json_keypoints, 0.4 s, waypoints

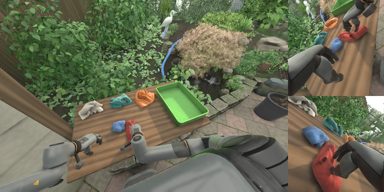R 412 -54 47, 16 -2 -99, 98 -14 16, 28, tips 17 24 123, 26 69 124, 6 69 124, -15 69 121. L 374 191 125, -6 6 -100, -76 64 9, 44, tips 17 -16 123, 26 -77 125, 6 -77 125, -15 -77 121. Base. Camera 125 -26 746, 64 -23 -73, -33 -94 0
{"right": {"points": [392.1, -51.5, 165.6, 388.1, -50.7, 43.3, 435.2, -57.5, 51.2], "thumb": [16.8, 24.2, 123.3], "index": [25.5, 68.9, 124.4], "middle": [5.6, 68.9, 124.3], "ring": [-14.6, 69.4, 120.8]}, "left": {"points": [381.8, 183.5, 244.8, 349.8, 211.9, 128.1, 398.7, 170.5, 122.4], "thumb": [17.1, -16.4, 123.5], "index": [26.3, -77.0, 124.8], "middle": [5.6, -77.4, 124.8], "ring": [-15.3, -77.3, 121.2]}, "base": [0.0, 0.0, 0.000]}

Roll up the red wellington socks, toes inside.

{"right": {"points": [390.3, -49.0, 183.1, 383.4, -47.5, 60.2, 436.2, -56.8, 69.2], "thumb": [16.7, 21.5, 123.9], "index": [25.6, 71.9, 124.4], "middle": [5.6, 73.0, 124.3], "ring": [-14.7, 72.6, 120.8]}, "left": {"points": [382.0, 183.8, 244.6, 349.9, 212.2, 128.0, 399.0, 170.6, 122.2], "thumb": [16.9, -16.2, 123.4], "index": [26.1, -76.3, 124.8], "middle": [5.6, -77.0, 124.8], "ring": [-15.2, -77.2, 121.2]}}
